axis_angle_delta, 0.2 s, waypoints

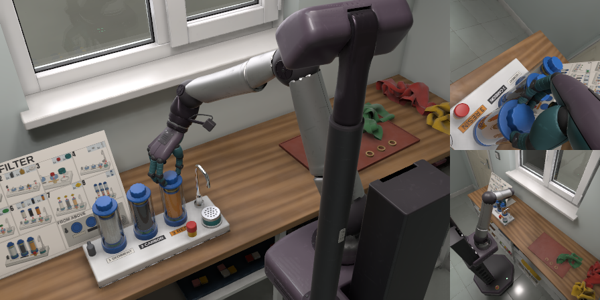R 473 263 1003, 0 0 -100, -24 97 0, 38, tips 15 18 125, 24 72 125, 6 72 125, -10 41 65, -21 39 59. Base. Camera -507 595 1868, 70 -37 -61, -49 -87 -4

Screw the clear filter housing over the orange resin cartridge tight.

position: 0.0 0.0 -0.4; rotation: 0.00 0.00 -1.00 34.0; gripper: 2.3; thumb: 0.1 0.9 -0.1; index: -0.1 -0.3 0.0; middle: 0.0 -0.3 -0.1; ring: 0.0 0.0 -0.3; little: 0.0 0.0 -0.2
base: 0.0 0.0 0.0
